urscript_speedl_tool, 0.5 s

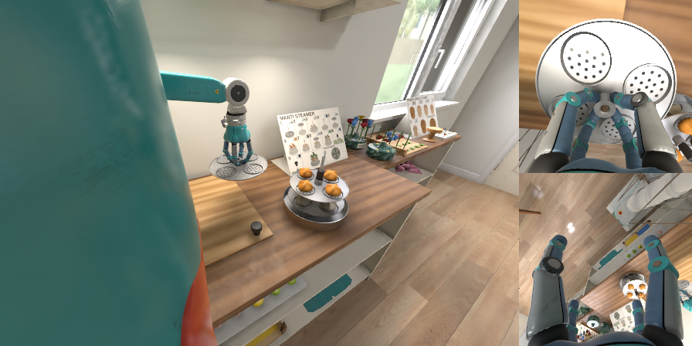R 328 -79 15, 0 100 0, -50 0 87, 126, tips 0 -73 123, 72 0 123, 0 72 123, -72 0 123. L -71 276 524, -1 100 0, 18 0 98, 21, tips 0 18 123, 19 0 123, 0 -17 123, -16 0 123. Base. Head 60 32. Camera 471, 0 53 85, 100 0 0

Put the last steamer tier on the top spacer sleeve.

speedl(in_tool([0.000, 0.000, 0.000, 0.00, 0.00, 0.00]), a=5) # right
rq_move(0) # right
set_thumb([0.000, 0.000, 0.000]) # right
set_index([0.000, 0.000, 0.000]) # right
set_middle([0.000, 0.000, 0.000]) # right
set_ring([0.000, 0.000, 0.000]) # right
speedl(in_tool([-0.173, 0.087, -0.113, 0.00, 0.00, 0.26]), a=5) # left
rq_move(243) # left
set_thumb([0.000, 0.000, 0.000]) # left
set_index([0.000, 0.000, 0.000]) # left
set_middle([0.000, 0.000, 0.000]) # left
set_ring([0.000, 0.000, 0.000]) # left
set_base([0.000, 0.000, 0.000])
set_head([0.00, 0.00])
